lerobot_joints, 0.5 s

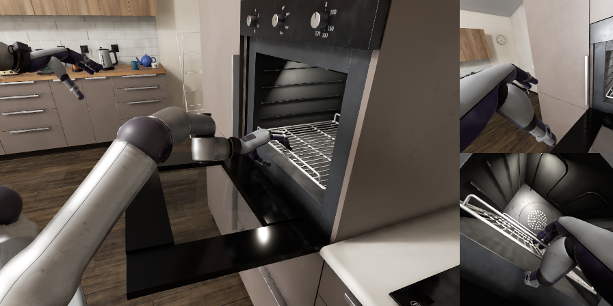R joints -29 57 65 64 -55 -68, 756 -35 1006, 70 -21 -69, 65 -20 73, 62, tips 16 13 137, 26 93 138, 6 90 138, -16 93 134. L joints -24 -36 115 113 -53 -102, 315 325 1239, 67 -9 -74, -60 -64 -47, 106, tips 17 12 136, 28 -115 137, 6 -116 138, -18 -116 134. Camera 167 -565 1396, 54 71 -45, 80 -60 0
{"right_j1.pos": -29.2, "right_j2.pos": 57.2, "right_j3.pos": 65.3, "right_j4.pos": 63.9, "right_j5.pos": -55.1, "right_j6.pos": -68.2, "right_grip.pos": 59, "right_thumb_x.pos": 16.0, "right_thumb_y.pos": 12.7, "right_thumb_z.pos": 136.8, "right_index_x.pos": 26.3, "right_index_y.pos": 92.9, "right_index_z.pos": 138.2, "right_middle_x.pos": 5.5, "right_middle_y.pos": 90.4, "right_middle_z.pos": 137.9, "right_ring_x.pos": -15.5, "right_ring_y.pos": 92.5, "right_ring_z.pos": 134.0, "left_j1.pos": -23.8, "left_j2.pos": -36.5, "left_j3.pos": 114.6, "left_j4.pos": 112.8, "left_j5.pos": -52.5, "left_j6.pos": -102.3, "left_grip.pos": 100, "left_thumb_x.pos": 16.6, "left_thumb_y.pos": 12.1, "left_thumb_z.pos": 135.8, "left_index_x.pos": 28.4, "left_index_y.pos": -114.9, "left_index_z.pos": 137.3, "left_middle_x.pos": 5.5, "left_middle_y.pos": -115.6, "left_middle_z.pos": 137.8, "left_ring_x.pos": -17.6, "left_ring_y.pos": -116.1, "left_ring_z.pos": 133.8}

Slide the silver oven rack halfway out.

{"right_j1.pos": -35.0, "right_j2.pos": 51.9, "right_j3.pos": 80.9, "right_j4.pos": 63.4, "right_j5.pos": -63.9, "right_j6.pos": -60.0, "right_grip.pos": 57, "right_thumb_x.pos": 16.1, "right_thumb_y.pos": 12.6, "right_thumb_z.pos": 136.8, "right_index_x.pos": 26.3, "right_index_y.pos": 87.9, "right_index_z.pos": 138.2, "right_middle_x.pos": 5.5, "right_middle_y.pos": 90.1, "right_middle_z.pos": 137.9, "right_ring_x.pos": -15.5, "right_ring_y.pos": 89.5, "right_ring_z.pos": 134.0, "left_j1.pos": -23.9, "left_j2.pos": -36.5, "left_j3.pos": 114.6, "left_j4.pos": 112.8, "left_j5.pos": -52.6, "left_j6.pos": -102.3, "left_grip.pos": 100, "left_thumb_x.pos": 16.5, "left_thumb_y.pos": 12.1, "left_thumb_z.pos": 135.8, "left_index_x.pos": 28.4, "left_index_y.pos": -114.9, "left_index_z.pos": 137.3, "left_middle_x.pos": 5.5, "left_middle_y.pos": -115.6, "left_middle_z.pos": 137.8, "left_ring_x.pos": -17.6, "left_ring_y.pos": -116.1, "left_ring_z.pos": 133.8}
